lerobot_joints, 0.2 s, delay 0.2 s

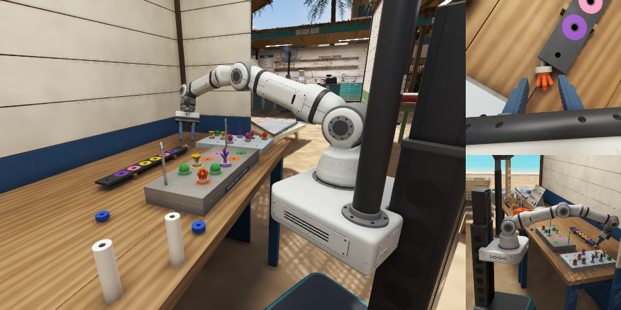R joints -9 65 41 20 92 29, 721 181 59, -33 29 -90, 40 90 14, 42. Torso joints 419. Base. Camera -263 633 314, 77 -56 -31, -59 -80 -2
{"j1.pos": -9.0, "j2.pos": 64.8, "j3.pos": 41.2, "j4.pos": 19.7, "j5.pos": 91.6, "j6.pos": 28.8, "grip.pos": 38, "t1.pos": 418.7, "forward.pos": 0.0, "left.pos": 0.0, "turn_left.pos": 0.0}

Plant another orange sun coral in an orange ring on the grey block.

{"j1.pos": -9.4, "j2.pos": 67.7, "j3.pos": 41.2, "j4.pos": 19.8, "j5.pos": 88.6, "j6.pos": 28.1, "grip.pos": 38, "t1.pos": 418.7, "forward.pos": -0.3, "left.pos": 0.0, "turn_left.pos": 0.0}
